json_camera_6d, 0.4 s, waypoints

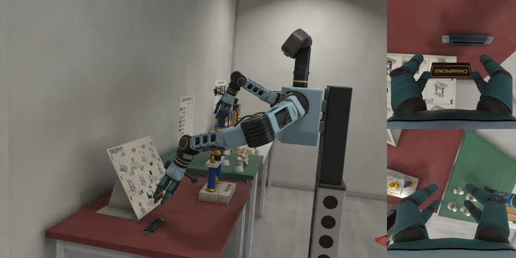R 140 -74 2145, -42 84 33, -7 -39 92, 48, tips 19 -32 131, 19 32 131, -19 33 131, -19 -33 131. L -113 249 1532, -46 86 23, -25 13 -96, 101, tips 19 59 131, 19 -59 131, -19 -51 130, -19 50 131. Base. Camera 587, 6 -99 -14
{"right": {"position": [0.140, -0.074, 2.145], "rotation": [-0.905, -0.362, -0.224, -0.069, -0.395, 0.916], "gripper": 0.048, "thumb": [0.019, -0.032, 0.131], "index": [0.019, 0.032, 0.131], "middle": [-0.019, 0.033, 0.131], "ring": [-0.019, -0.033, 0.131]}, "left": {"position": [-0.113, 0.249, 1.532], "rotation": [0.852, 0.500, -0.156, -0.250, 0.126, -0.960], "gripper": 0.101, "thumb": [0.019, 0.059, 0.131], "index": [0.019, -0.059, 0.131], "middle": [-0.019, -0.051, 0.130], "ring": [-0.019, 0.050, 0.131]}, "base": [0.000, 0.000, 0.000]}

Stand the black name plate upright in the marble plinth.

{"right": {"position": [0.142, -0.074, 2.144], "rotation": [-0.905, -0.363, -0.224, -0.069, -0.393, 0.917], "gripper": 0.049, "thumb": [0.019, -0.033, 0.131], "index": [0.019, 0.032, 0.131], "middle": [-0.019, 0.033, 0.131], "ring": [-0.019, -0.033, 0.131]}, "left": {"position": [-0.112, 0.247, 1.533], "rotation": [0.851, 0.501, -0.156, -0.250, 0.124, -0.960], "gripper": 0.102, "thumb": [0.019, 0.059, 0.132], "index": [0.019, -0.058, 0.131], "middle": [-0.019, -0.035, 0.132], "ring": [-0.019, 0.033, 0.131]}, "base": [-0.030, -0.041, 0.000]}
